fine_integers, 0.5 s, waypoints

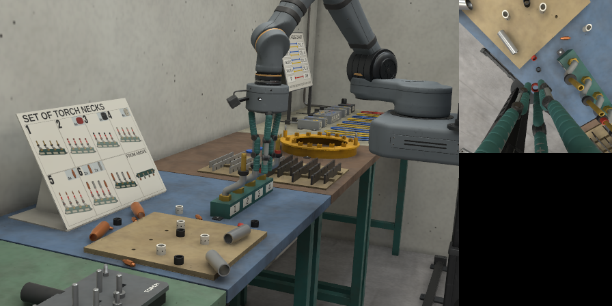R 387 240 143, 1 1 -100, 100 1 1, 19. Base. Camera -117 1579 475, 40 -89 -21, -91 -41 3
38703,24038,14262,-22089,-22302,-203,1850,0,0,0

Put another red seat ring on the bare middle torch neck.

44425,13244,19862,-24552,-19698,-10,1384,-1,3,0
